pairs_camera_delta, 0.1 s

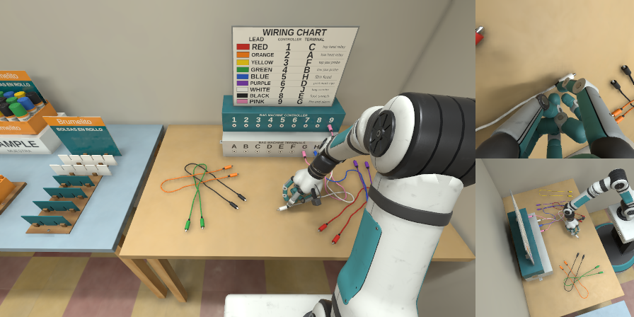R 203 156 813, -35 72 60, -51 -68 52, 19, tips 0 24 108, 19 -6 147, 12 17 147, 4 -8 127, 23 9 81. Base. Head 0 45. Camera 1557, 0 -71 -71

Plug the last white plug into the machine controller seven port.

position x=+0 y=+15 z=+8 rotation rx=-0.2 ry=+0.7 rz=+0.6 grip=+9 thumb thumb_x=+0 thumb_y=+4 thumb_z=-8 index index_x=-1 index_y=+0 index_z=+0 middle middle_x=-1 middle_y=-1 middle_z=+0 ring ring_x=+6 ring_y=-6 ring_z=-11 little little_x=-3 little_y=-2 little_z=+12
